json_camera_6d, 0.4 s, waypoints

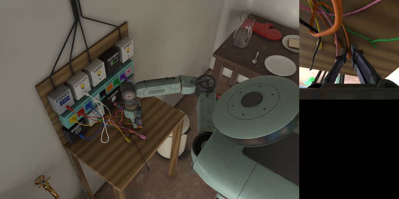R -71 127 1475, 11 67 73, 37 -71 60, 11. Base. Camera 1250, 0 -64 -77
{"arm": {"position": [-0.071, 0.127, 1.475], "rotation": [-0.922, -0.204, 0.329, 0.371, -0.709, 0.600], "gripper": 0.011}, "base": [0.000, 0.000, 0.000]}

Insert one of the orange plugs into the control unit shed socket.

{"arm": {"position": [-0.008, 0.118, 1.425], "rotation": [-0.904, -0.232, 0.358, 0.411, -0.699, 0.586], "gripper": 0.000}, "base": [0.000, 0.000, 0.000]}
